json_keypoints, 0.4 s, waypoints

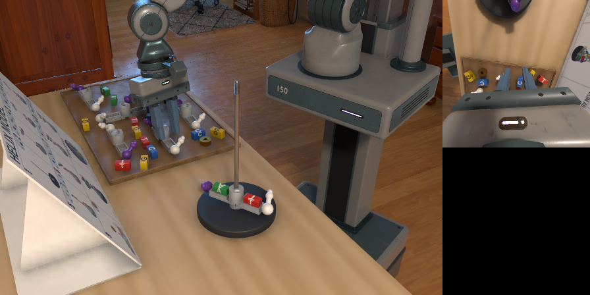R 554 -83 98, 2 16 -99, 99 -13 0, 26. Camera 1116 574 598, -63 -57 -54, -67 75 -1
{"arm": {"points": [551.8, -101.5, 216.4, 531.7, -80.0, 97.8, 577.0, -85.8, 97.9]}}

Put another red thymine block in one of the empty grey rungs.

{"arm": {"points": [537.0, -187.3, 185.2, 516.1, -178.4, 65.2, 558.1, -196.5, 65.2]}}
